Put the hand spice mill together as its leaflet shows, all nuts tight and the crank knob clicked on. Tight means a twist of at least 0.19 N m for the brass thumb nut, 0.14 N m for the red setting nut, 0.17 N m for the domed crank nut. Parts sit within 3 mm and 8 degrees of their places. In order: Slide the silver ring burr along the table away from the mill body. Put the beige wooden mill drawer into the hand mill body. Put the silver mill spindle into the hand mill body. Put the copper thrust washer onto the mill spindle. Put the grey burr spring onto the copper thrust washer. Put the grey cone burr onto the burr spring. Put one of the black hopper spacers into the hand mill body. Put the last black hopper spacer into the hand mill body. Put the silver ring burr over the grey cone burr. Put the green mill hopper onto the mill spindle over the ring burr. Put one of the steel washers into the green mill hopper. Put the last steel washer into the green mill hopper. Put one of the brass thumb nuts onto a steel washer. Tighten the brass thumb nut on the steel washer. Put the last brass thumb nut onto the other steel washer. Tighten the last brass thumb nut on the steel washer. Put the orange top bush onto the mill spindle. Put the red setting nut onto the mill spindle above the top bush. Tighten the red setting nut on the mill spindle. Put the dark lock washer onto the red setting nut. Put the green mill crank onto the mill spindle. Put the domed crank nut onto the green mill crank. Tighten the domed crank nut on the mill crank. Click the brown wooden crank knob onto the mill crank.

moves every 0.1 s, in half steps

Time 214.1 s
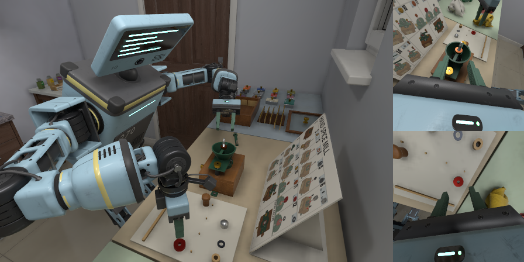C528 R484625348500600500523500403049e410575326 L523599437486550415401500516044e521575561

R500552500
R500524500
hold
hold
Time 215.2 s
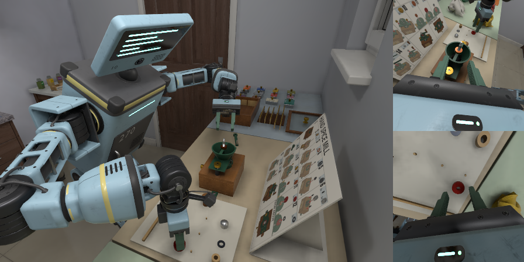C528 R484635348500600500519499402049e410578326 L523599437486550415401500516044e521575561

R499542502500506500500
R499534502
R500522500
R502510501
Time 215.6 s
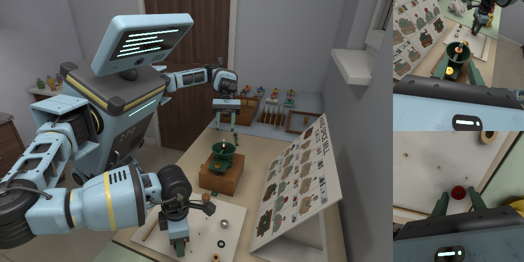C528 R483641348500600500518500402049e410581326 L523599437486550415401500516044e521575561

hold
R500500500
R500500500500500500474
hold
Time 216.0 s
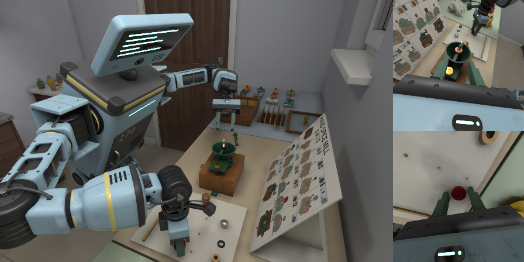C528 R484642348500600500518500402038e411581326 L523599437486550415401500516044e521575561

hold
hold
hold
hold
R502486501500496500500
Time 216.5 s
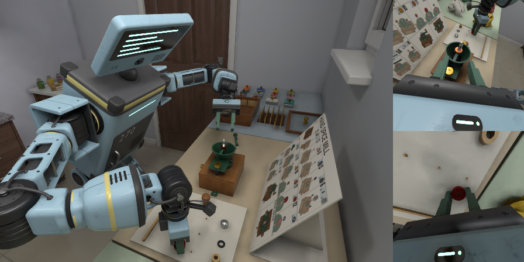C528 R484641348500600500518500402033e411581326 L523599437486550415401500516044e521575561

R504470508500486500500
R514462527500462500500e522480505
R523462547502436501500e539478509
R533460561502418501500e550484512
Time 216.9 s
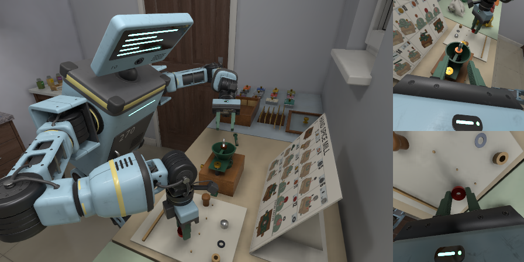C528 R487634355500600500550500413033e415578327 L523599437486550415401500516044e521575561

R535458567500408500500e554484516
R537454569500402500500e560480521
R536458570500402500500e561482524
R536458570500404500500e563484528
